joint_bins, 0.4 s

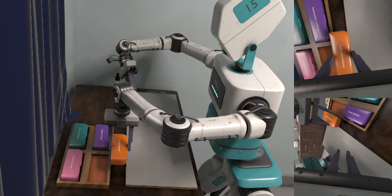R joints 90 56 -90 82 -45 86 3, 455 -206 161, -24 67 -70, 24 -66 -71, 24. L joints 90 19 -91 80 -89 89 -30, 511 68 85, -1 -1 -100, -100 1 1, 64. Torso joints 273. Base. Camera 541 1197 940, -9 -87 -48, -99 5 10

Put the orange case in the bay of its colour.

128 128 128 128 128 128 128 47 125 119 127 62 126 127 72 107 128 128 128 128
